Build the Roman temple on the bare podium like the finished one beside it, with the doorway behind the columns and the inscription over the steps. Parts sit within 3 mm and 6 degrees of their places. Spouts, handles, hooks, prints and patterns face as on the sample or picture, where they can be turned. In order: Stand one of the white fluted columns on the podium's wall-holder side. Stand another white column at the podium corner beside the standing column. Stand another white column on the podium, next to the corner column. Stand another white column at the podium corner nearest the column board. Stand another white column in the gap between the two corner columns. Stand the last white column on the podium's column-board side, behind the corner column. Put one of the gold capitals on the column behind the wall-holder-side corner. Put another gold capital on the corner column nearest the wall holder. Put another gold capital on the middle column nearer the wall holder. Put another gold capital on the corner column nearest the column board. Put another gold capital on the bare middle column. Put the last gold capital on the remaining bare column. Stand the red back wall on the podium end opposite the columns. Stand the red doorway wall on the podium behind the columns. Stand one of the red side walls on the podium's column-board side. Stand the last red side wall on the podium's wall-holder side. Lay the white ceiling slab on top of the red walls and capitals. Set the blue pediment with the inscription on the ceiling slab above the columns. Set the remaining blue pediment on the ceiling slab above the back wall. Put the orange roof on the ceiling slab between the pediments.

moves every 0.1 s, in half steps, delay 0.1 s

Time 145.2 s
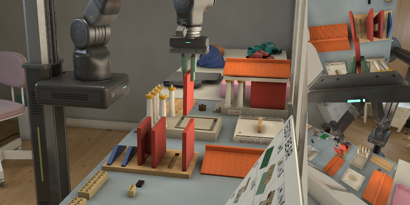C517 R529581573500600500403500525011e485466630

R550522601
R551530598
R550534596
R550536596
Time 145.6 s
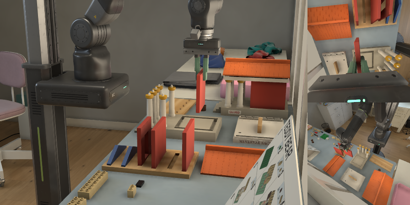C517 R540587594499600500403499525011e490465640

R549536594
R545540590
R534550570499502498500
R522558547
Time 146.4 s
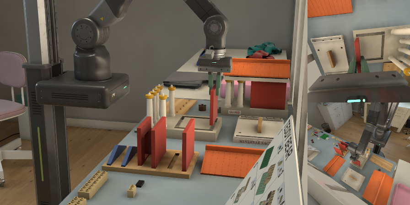C517 R553606618500600500403500526011e506473650

hold
R498498501
hold
hold
R497498499
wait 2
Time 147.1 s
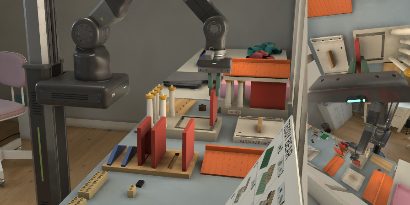C517 R553606618500600500403500526011e506473650

hold
R500502500
R501506502
R500508504
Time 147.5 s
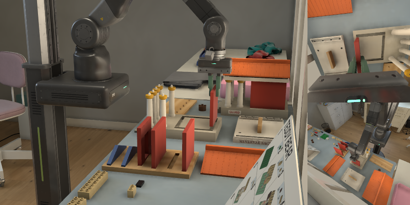C517 R553606618500600500403500526011e507473649

R500508504502500499500
R499510503
R498510501
R498510501
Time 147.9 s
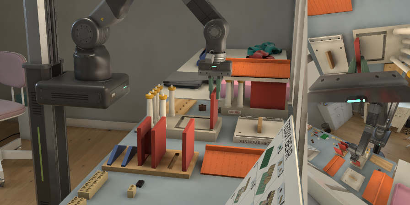C517 R553609618500600500403500526011e508475649

R498508501
R498510501
R498508501
R498504501
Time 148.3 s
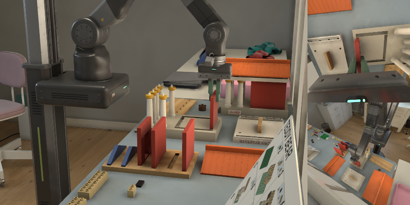C517 R553611618500600500403500526011e510476649

hold
hold
R498498501
hold
hold
hold
R498500501500500500512
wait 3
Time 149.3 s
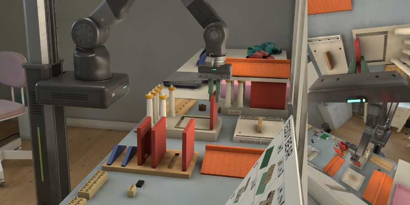C517 R553611618500600500403500526011e510476649

hold
hold
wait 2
R498484501
R499468498
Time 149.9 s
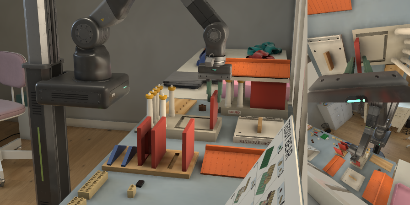C517 R553611618500600500403500526023e510476649

R497446497
R491432493
R475440478
R460458458
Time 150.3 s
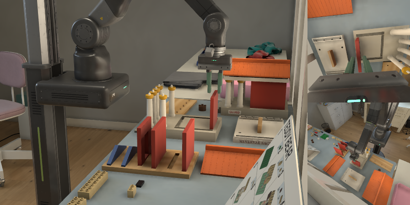C517 R552601617500600500403500526023e503470650

R443480438
R428494424500498500503
R421500417
R421500417
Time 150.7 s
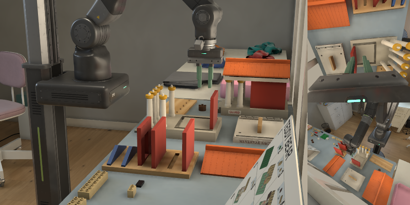C517 R541596605500600501403500526023e495467644

R421500417
R421502418
R421502418
R421500417
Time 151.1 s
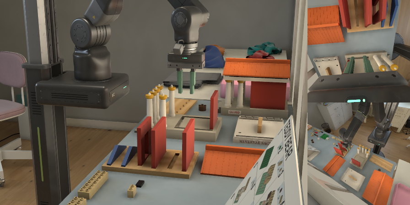C517 R525596587501600501403500525026e488466634

R421500417
R421500418498498501503
R422502420
R426506425
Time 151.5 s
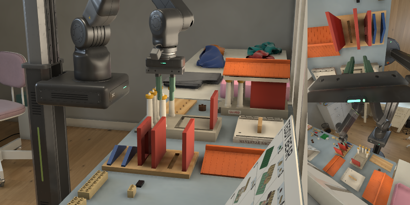C517 R508597569501600501403500525026e481468623

R442520440
R458534459
R478536479
R492530492
